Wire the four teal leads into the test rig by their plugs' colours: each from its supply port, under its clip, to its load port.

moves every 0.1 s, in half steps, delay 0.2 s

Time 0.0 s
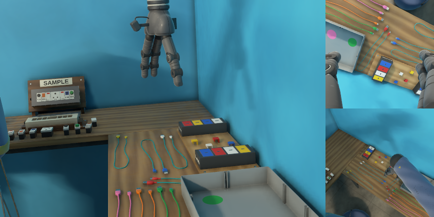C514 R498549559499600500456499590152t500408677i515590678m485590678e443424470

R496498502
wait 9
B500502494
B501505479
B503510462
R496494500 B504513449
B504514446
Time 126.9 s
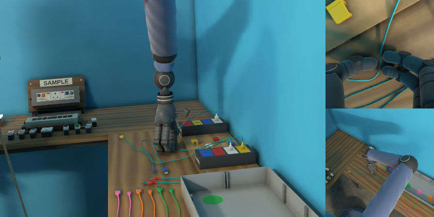C514 R499630634500600500459500409008t500484659i515514660m485515660e497478548

Rt500503500i500495500m500495500
Rt500504500i500495500m500496500
Ri500495500m500496500
Rt500504500i500496500m500496500
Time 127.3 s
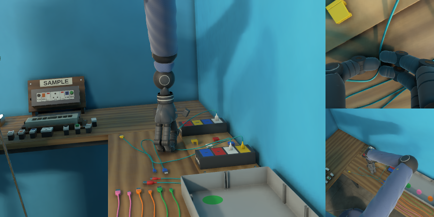C514 R499631634501600500459500409000t500488658i515508660m485509660e497478548

Rt500504500m500495500
Rt500504500
Rt500505500
Rt500502499m500498499
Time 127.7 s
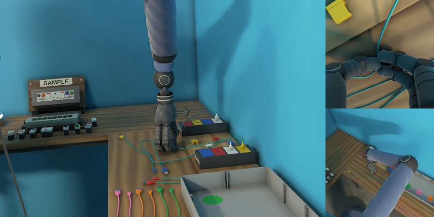C514 R499630634501600500459500409000t500491659i515505660m485506660e497478548

Rt500503497i500496498m500497498
Rt500503497i500495497m500496498
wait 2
R496496502
R496488502
R499476503i500496498e501484502
R498466501e502476499
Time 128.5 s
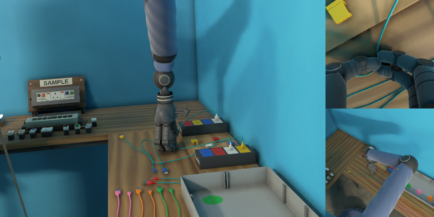C514 R499630634501600500459500409000t500491659i515505661m485505660e497478548

R496474502
hold
hold
hold
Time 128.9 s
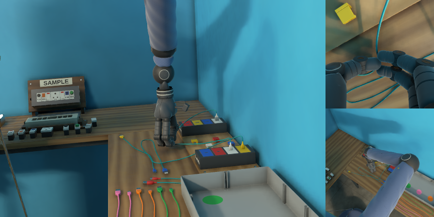C514 R499626634501600500459500409000t500491659i515505661m485505661e497473547

R504488495500512500500
R512476489500526500500
R521462480500542500500
R527454473500556500500
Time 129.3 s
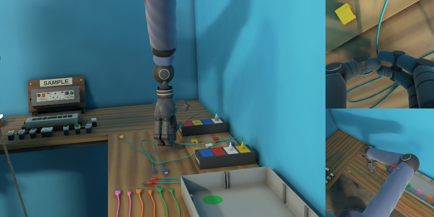C514 R500625634501600500456500410000t500491659i515505661m485505661e497473546

R533452467499562498500
R535456467497562499500e500492460
R537464463495562498500e500492473
R539470462492562497500
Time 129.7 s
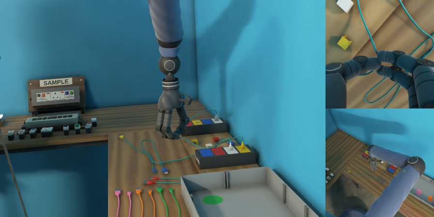C514 R505617629501600500430500428000t500491659i515505661m485505661e498472537

R543478460491562496500
R549488459488560495500
R556508460485552497500
R559530470483542497500
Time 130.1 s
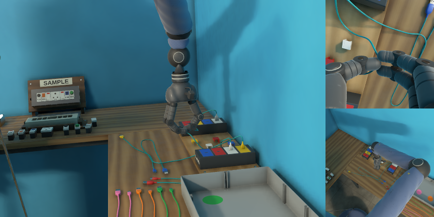C514 R515610620501600495404499472000t500491659i515505661m485505661e498470531

R547552483486528498500
R531562495490514498500e496546549
R513552500e497536538
R502534504498500496500
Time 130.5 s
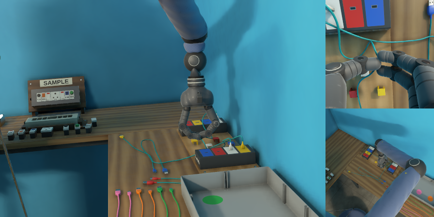C514 R527616613499599484400499504000t500491659i515505661m485505661e497476537

R498514501
hold
R498498501
R499498503500500500500
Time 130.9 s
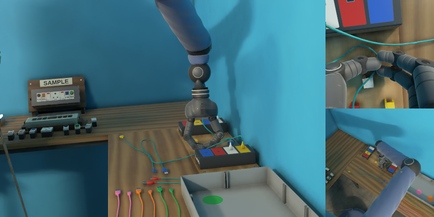C514 R529625613499598482400500506000t500491659i515504661m485505661e497481542

hold
R496498502
R494496501500492500500
R489496501500482500500
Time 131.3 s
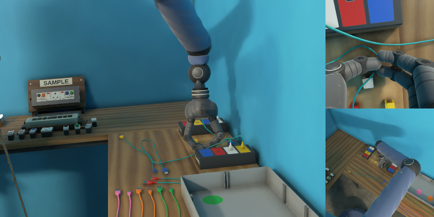C514 R529625613499598482400500506000t500491659i515504661m485505661e497481542

R484496499500468500500
R480496501500460500500
R481496503500456500500
R483498502500454500500
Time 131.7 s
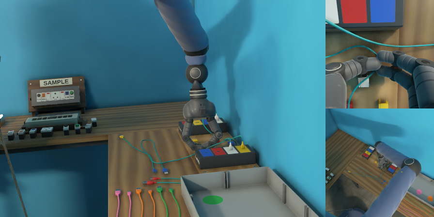C514 R527625612501598482400500493000t500491659i515504661m485505661e497480541

R484500504500456500500
R487500502498460501500
R490500503500470500500
R493498504500480500500e499504494
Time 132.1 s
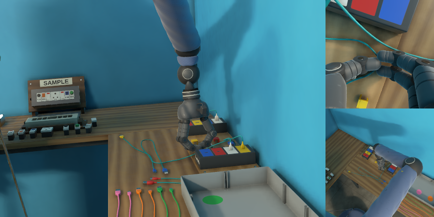C514 R524625613507598484408500461000t500491659i515504661m485504660e497476541

R496498502500490500500e499510494
hold
hold
hold
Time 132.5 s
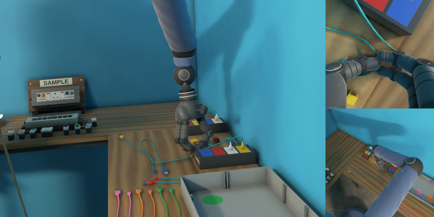C514 R523625613509598485416500446000t500491659i515504661m485504660e497476540

hold
hold
R503496501500504500500
R510496502500508500500
R519498502499514498500
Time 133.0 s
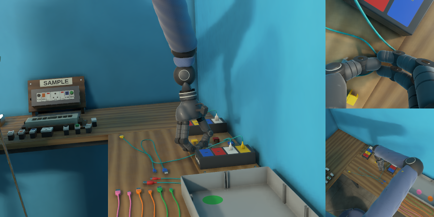C514 R523625613509598485416500446000t500491659i515504661m485504660e497476540

R526500502499518498500
R529498503500522500500
R529498503500526500500
R528498502499528498500
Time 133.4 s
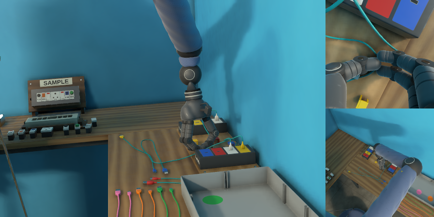C514 R528626613508598484410500456000t500491659i515504661m485504660e497477541

R526496502499528498500
R527496504502528499500
R527496504500526500500
R520498503499520498500
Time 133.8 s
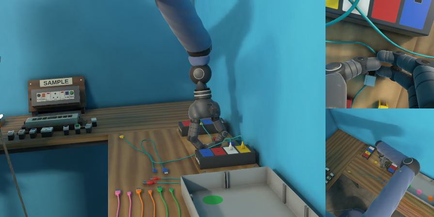C514 R534626614504598483403500475000t500491659i515504661m485504661e497481544

R511498503499512498500
R503496501499506498500
hold
R498496501
